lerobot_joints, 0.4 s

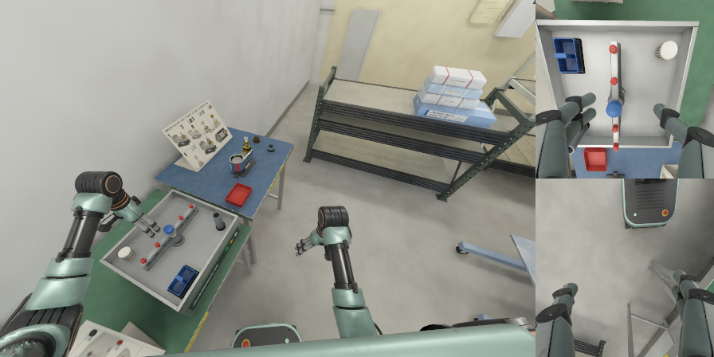R joints -3 -6 109 -6 -106 -92, 396 -213 954, 0 0 -100, 0 100 0, 126, tips 0 -75 146, 12 74 147, -12 74 147. L joints 16 34 97 36 -112 -116, 476 413 1062, 0 0 -100, 50 86 0, 79, tips 0 49 145, 12 -47 147, -12 -48 147. Torso joints 900. Base. Camera 132 -4 1661, 67 -5 -74, -7 -100 0
{"right_j1.pos": -3.1, "right_j2.pos": -5.5, "right_j3.pos": 109.4, "right_j4.pos": -5.8, "right_j5.pos": -106.2, "right_j6.pos": -91.9, "right_grip.pos": 100, "right_thumb_x.pos": 0.0, "right_thumb_y.pos": -74.9, "right_thumb_z.pos": 145.6, "right_index_x.pos": 11.5, "right_index_y.pos": 73.6, "right_index_z.pos": 146.7, "right_middle_x.pos": -11.5, "right_middle_y.pos": 73.7, "right_middle_z.pos": 146.7, "left_j1.pos": 15.8, "left_j2.pos": 34.5, "left_j3.pos": 97.3, "left_j4.pos": 36.1, "left_j5.pos": -111.6, "left_j6.pos": -115.8, "left_grip.pos": 63, "left_thumb_x.pos": 0.0, "left_thumb_y.pos": 48.7, "left_thumb_z.pos": 145.3, "left_index_x.pos": 11.5, "left_index_y.pos": -47.4, "left_index_z.pos": 146.8, "left_middle_x.pos": -11.5, "left_middle_y.pos": -47.7, "left_middle_z.pos": 146.5, "t1.pos": 900.5, "forward.pos": 0.0, "left.pos": 0.0, "turn_left.pos": 0.0}

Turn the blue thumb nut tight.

{"done": true}
